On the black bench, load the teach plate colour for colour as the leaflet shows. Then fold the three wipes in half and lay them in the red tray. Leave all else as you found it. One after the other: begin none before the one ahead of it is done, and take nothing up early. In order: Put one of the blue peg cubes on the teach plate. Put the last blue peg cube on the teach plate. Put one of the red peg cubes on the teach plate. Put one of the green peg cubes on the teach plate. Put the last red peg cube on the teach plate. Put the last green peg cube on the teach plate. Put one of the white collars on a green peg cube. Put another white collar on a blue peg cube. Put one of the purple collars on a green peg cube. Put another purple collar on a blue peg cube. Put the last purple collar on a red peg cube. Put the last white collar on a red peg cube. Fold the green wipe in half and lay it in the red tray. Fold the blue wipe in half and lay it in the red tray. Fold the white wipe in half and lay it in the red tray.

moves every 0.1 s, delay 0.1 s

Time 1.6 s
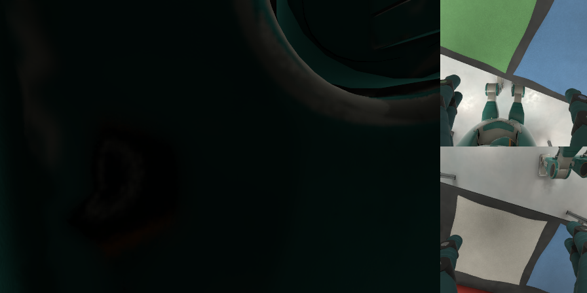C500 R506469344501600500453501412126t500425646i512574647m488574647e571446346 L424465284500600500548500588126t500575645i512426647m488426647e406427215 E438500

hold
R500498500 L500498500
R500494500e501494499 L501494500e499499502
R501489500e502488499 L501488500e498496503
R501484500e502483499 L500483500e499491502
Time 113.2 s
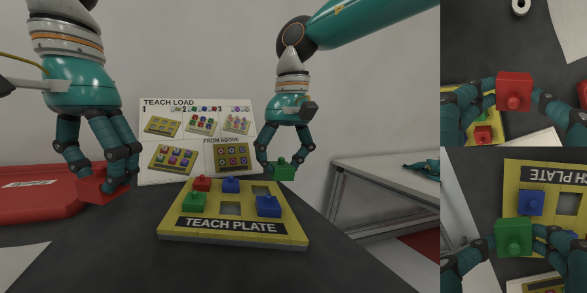C515 R529535330500600499400500497038t500472645i512528646m488528646e582457280 L453526302500600500403500526038t500528645i512473646m488473646e387449275 E505515

R487518520
R493524512500502500500
R498522505
R500516501501500500500
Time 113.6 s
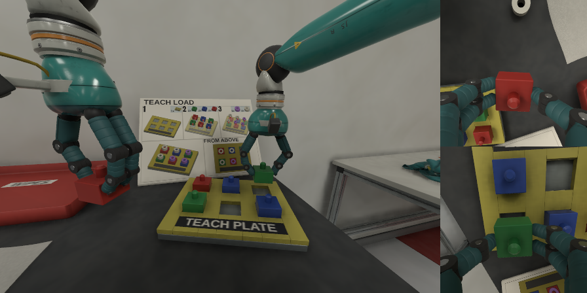C515 R523543339500600499400500507038t500472645i512528646m488528646e571465285 L453526302500600500403500526038t500528645i512473646m488473646e387449275 E505515

R500509499
hold
hold
hold
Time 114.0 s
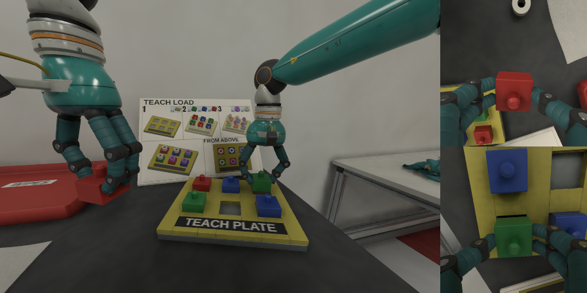C515 R523547339500600500400500507038t500472645i512528646m488528646e571467285 L453526302500600500403500526038t500528645i512473646m488473646e387449275 E505515

R501501501
R502502501
R502503500
R501503500
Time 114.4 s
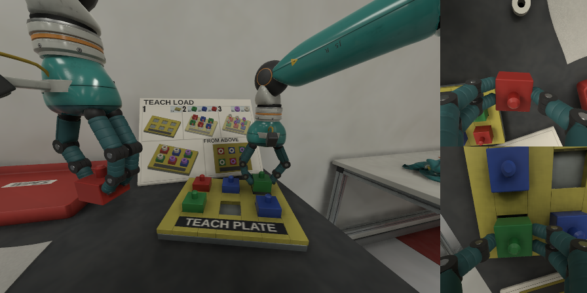C515 R524548340500600500400500507038t500472645i512528646m488528646e571468285 L453526302500600500403500526038t500528645i512473646m488473646e387449275 E505515

R500503500
R500503500
R500504500
R500504500
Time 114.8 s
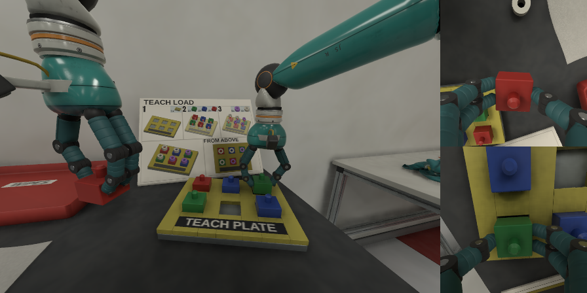C515 R524549340500600500400500507038t500472645i512528646m488528646e571468285 L453526302500600500403500526038t500528645i512473646m488473646e387449275 E505515

R500505500
R500506500
R500504501
R500501500
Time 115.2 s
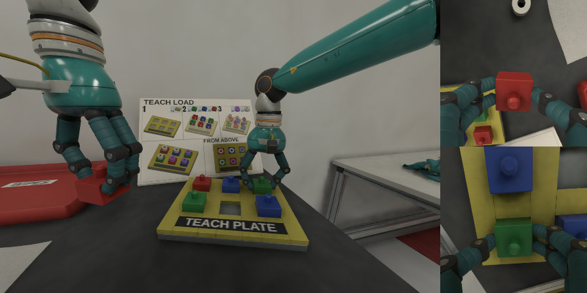C515 R524551339500600500400500507038t500472645i512528646m488528646e571470285 L453526302500600500403500526038t500528645i512473646m488473646e387449275 E505515

R500501500
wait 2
Rt500514496i500488497m500488497
Rt500505499i500496499m500496499
Rt500499500i500501500m500501500
Rt500498500i500502500m500502500
Rt500497500i500503500m500503500
